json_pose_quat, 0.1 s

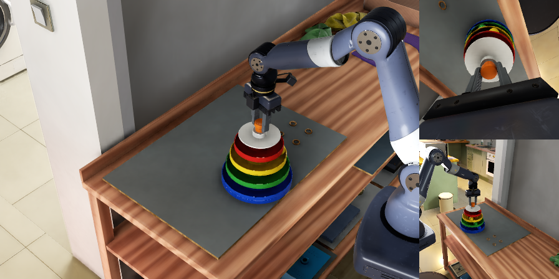R 533 -85 230, 0 -1 -100, -88 47 0, 35. Base. Camera 63 1135 1280, 35 -67 -65, -89 -46 0
{"arm": {"position": [0.533, -0.085, 0.230], "rotation": [0.001, 0.516, -0.857, 0.003], "gripper": 0.035}, "base": [0.000, 0.000, 0.000]}

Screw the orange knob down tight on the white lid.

{"arm": {"position": [0.533, -0.086, 0.228], "rotation": [-0.003, 0.298, -0.955, 0.003], "gripper": 0.032}}
